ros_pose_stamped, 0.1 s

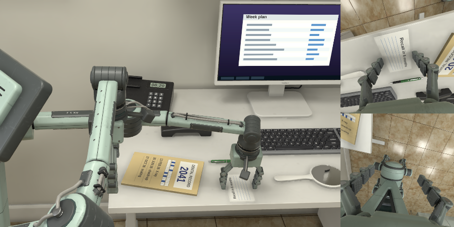R 400 -4 274, 0 0 -100, 0 -100 0, 116. L 766 253 15, 0 23 -97, -100 1 0, 84. Camera 448 -866 971, 7 85 -53, 100 -7 3
right_pose: {position: {x: 0.3999, y: -0.0039, z: 0.2740}, orientation: {x: -1.000, y: 0.000, z: 0.000, w: 0.000}}
right_gripper: {position: 0.1160}
left_pose: {position: {x: 0.7658, y: 0.2531, z: 0.0154}, orientation: {x: -0.697, y: 0.707, z: 0.080, w: 0.082}}
left_gripper: {position: 0.0841}

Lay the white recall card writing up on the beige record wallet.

right_pose: {position: {x: 0.4002, y: -0.0039, z: 0.2737}, orientation: {x: -1.000, y: 0.000, z: 0.000, w: 0.000}}
left_pose: {position: {x: 0.7658, y: 0.2531, z: 0.0134}, orientation: {x: -0.697, y: 0.707, z: 0.080, w: 0.082}}
left_gripper: {position: 0.0742}
